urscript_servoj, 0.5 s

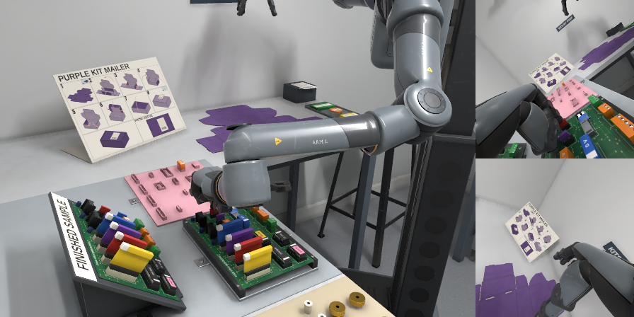R joints 49 74 -18 116 -110 93 -136, 506 -198 1239, 0 0 -100, 100 0 0, 96, tips 17 -13 122, 29 106 123, 6 107 125, -18 107 121. L joints -12 48 26 76 109 -77 -83, 419 529 905, 29 -29 -91, -66 63 -41, 0, tips 24 -44 81, 24 -48 124, 6 -44 75, -13 -40 67. Torso joints 755. Base. Camera 159 1225 1342, 26 -88 -41, -96 -28 0
servoj([0.8583, 1.2915, -0.3055, 2.0315, -1.9145, 1.6225, -2.3777]) # right
rq_move(0) # right
set_thumb([0.017, -0.013, 0.122]) # right
set_index([0.029, 0.106, 0.123]) # right
set_middle([0.006, 0.107, 0.125]) # right
set_ring([-0.018, 0.107, 0.121]) # right
servoj([-0.2036, 0.8361, 0.4554, 1.3333, 1.8944, -1.3460, -1.4428]) # left
rq_move(255) # left
set_thumb([0.024, -0.044, 0.081]) # left
set_index([0.024, -0.048, 0.124]) # left
set_middle([0.006, -0.044, 0.075]) # left
set_ring([-0.013, -0.040, 0.067]) # left
set_torso([0.755])
set_base([0.000, 0.000, 0.0000])

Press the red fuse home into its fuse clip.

servoj([0.8586, 1.2936, -0.3025, 2.0312, -1.9113, 1.6236, -2.3788]) # right
servoj([-0.2377, 0.8584, 0.4558, 1.3830, 1.9148, -1.3280, -1.4091]) # left
set_index([0.023, -0.044, 0.123]) # left
set_ring([-0.013, -0.039, 0.068]) # left
set_base([0.000, 0.000, 0.0003])
